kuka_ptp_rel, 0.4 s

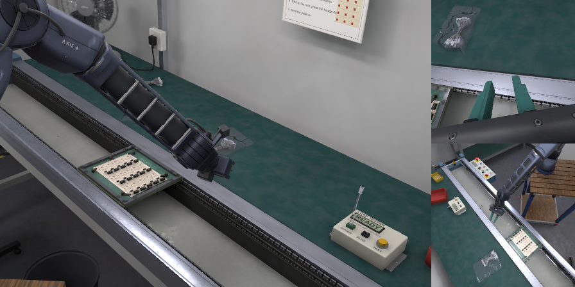R joints -75 46 -28 101 -61 -24 -113, 632 654 105, 30 64 -71, 90 -43 0, 30. Camera 628 -466 853, -1 86 -51, 100 3 3

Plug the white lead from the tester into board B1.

PTP_REL {A1 1.94, A2 2.29, A3 0.91, A4 -6.14, A5 7.12, A6 16.61, A7 9.35}
